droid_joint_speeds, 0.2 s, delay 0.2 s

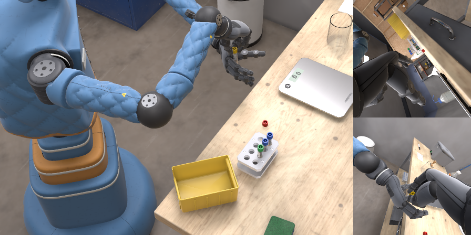R joints 104 41 -83 97 79 -68 30, 602 -150 145, 0 0 -100, 88 48 0, 6, tips 17 36 123, 24 56 124, 6 60 124, -14 43 56. L joints 81 5 -92 63 33 14 -47, 664 -179 80, 85 -53 0, 53 85 0, 96, tips 17 13 122, 29 -106 124, 6 -107 125, -18 -107 121. Torso joints 306. Camera 314 -1375 1409, 5 62 -78, 98 -17 -7

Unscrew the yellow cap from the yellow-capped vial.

[0.00, 0.00, 0.00, 0.00, 0.00, 0.00, 0.00, 1.00, 0.000, 0.000, 0.000, 0.000, 0.000, 0.000, 0.000, 0.000, 0.000, 0.000, 0.000, 0.000, -0.15, 0.20, 0.18, 0.41, -0.04, -0.23, -0.16, 0.25, 0.000, -0.047, 0.000, -0.003, 0.052, 0.000, 0.000, 0.043, -0.003, 0.003, 0.044, 0.000, 0.000]
